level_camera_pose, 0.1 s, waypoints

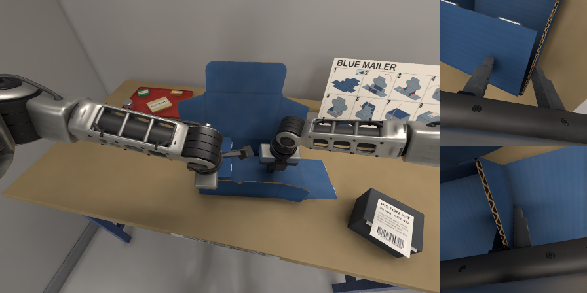R 174 506 345, 1 99 16, 100 0 -6, 3. L -26 420 276, 2 93 38, -5 38 -93, 55. Base. Head 0 49. Camera 522, 0 75 66, 100 0 0
R543626336501599516600500494003 L494605319502593538495538407055 B500500500 E500500

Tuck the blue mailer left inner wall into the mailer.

R543630336501599515600500494004 L497609320502596529495529405047 E504496
